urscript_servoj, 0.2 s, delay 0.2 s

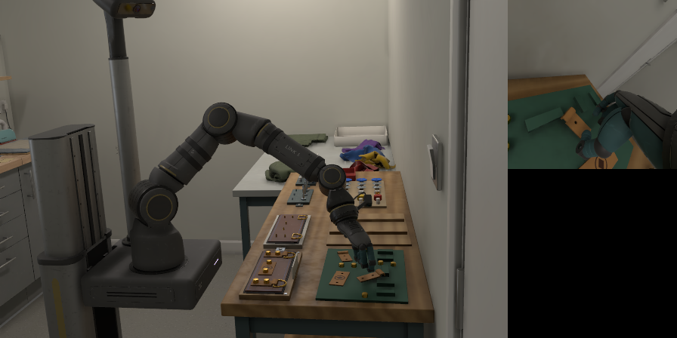R joints -37 42 -47 94 -7 36 79, 574 -72 31, 12 3 -99, 37 -93 2, 18, tips 14 18 91, 14 61 91, 5 37 62. Torso joints 525. Base. Camera 585 -1309 546, -19 96 -22, 98 19 -6
servoj([-0.6511, 0.7348, -0.8255, 1.6329, -0.1227, 0.6199, 1.3857])
rq_move(199)
set_thumb([0.014, 0.018, 0.091])
set_index([0.014, 0.061, 0.091])
set_middle([0.005, 0.037, 0.062])
set_torso([0.525])
set_base([0.000, 0.000, 0.0000])

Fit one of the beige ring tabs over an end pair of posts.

servoj([-0.6519, 0.7403, -0.8250, 1.6338, -0.1208, 0.6137, 1.3904])
rq_move(200)
set_thumb([0.014, 0.018, 0.090])
set_base([0.000, 0.000, -0.0001])
